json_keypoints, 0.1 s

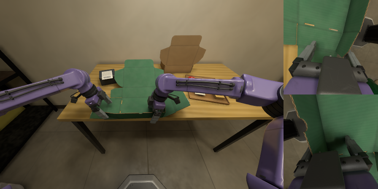R 444 -63 18, -2 21 -98, 100 4 -1, 93. L 460 183 44, 1 -34 -94, -100 -3 1, 94. Base. Head -1 43. Camera 129 0 456, 73 -1 -68, -2 -100 0
{"right": {"points": [446.5, -88.1, 135.2, 387.3, -65.6, 18.6, 500.5, -60.6, 17.1]}, "left": {"points": [458.7, 224.7, 156.3, 402.6, 181.4, 43.9, 516.5, 185.3, 43.3]}, "base": [0.0, 0.0, 0.000], "head": [-0.018, 0.754]}

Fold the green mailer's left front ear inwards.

{"right": {"points": [451.8, -89.2, 125.0, 387.8, -66.9, 10.8, 501.3, -61.7, 4.9]}, "left": {"points": [498.6, 215.7, 162.3, 442.5, 172.6, 49.9, 556.3, 176.7, 49.2]}, "base": [-0.1, 0.0, 0.000]}
